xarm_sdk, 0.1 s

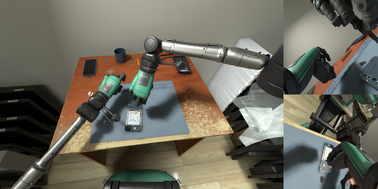R 430 -4 843, 12 9 -99, -94 32 -8, 0, tips 12 38 124, 21 48 122, 4 54 123, -9 33 67, -19 34 62. L 549 96 824, 73 -26 -63, -52 38 -76, 10, tips 17 -29 107, 18 -65 108, 6 -43 74, -10 -40 66, -21 -40 60. Base. Head 0 44. Camera 148 0 1259, 60 0 -80, 0 -100 0
right.set_servo_cartesian([430.2, -4.1, 842.9, -175.4, 7.1, -108.4])
right.set_gripper_position(0)
right.move_thumb(12.2, 38.2, 124.5)
right.move_index(20.6, 48.0, 122.4)
right.move_middle(4.1, 54.4, 122.9)
right.move_ring(-8.8, 32.6, 67.2)
right.move_little(-19.3, 34.1, 62.4)
left.set_servo_cartesian([548.6, 95.6, 824.2, -129.8, 8.2, -116.4])
left.set_gripper_position(92)
left.move_thumb(17.3, -28.9, 106.6)
left.move_index(17.8, -65.4, 108.1)
left.move_middle(5.9, -43.2, 73.9)
left.move_ring(-9.7, -39.9, 65.8)
left.move_little(-20.9, -39.5, 59.5)
base.move(0.0, 0.0, 0.0)
head.move(0.1, 43.9)

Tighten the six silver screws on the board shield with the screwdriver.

right.set_servo_cartesian([429.7, -4.5, 842.7, -175.6, 7.0, -109.9])
right.set_gripper_position(4)
right.move_thumb(11.0, 46.1, 121.7)
right.move_index(20.3, 46.6, 122.0)
right.move_middle(4.7, 49.0, 120.3)
right.move_ring(-9.0, 32.6, 66.8)
right.move_little(-18.3, 34.2, 62.6)
left.set_servo_cartesian([548.5, 95.4, 824.3, -129.8, 8.3, -116.4])
left.set_gripper_position(91)
left.move_thumb(17.3, -28.4, 106.8)
left.move_index(17.8, -64.7, 108.0)
left.move_middle(5.8, -43.3, 74.1)
left.move_ring(-9.7, -40.3, 65.1)
left.move_little(-20.7, -39.5, 59.7)
base.move(0.0, 0.1, 0.0)
head.move(0.2, 43.9)
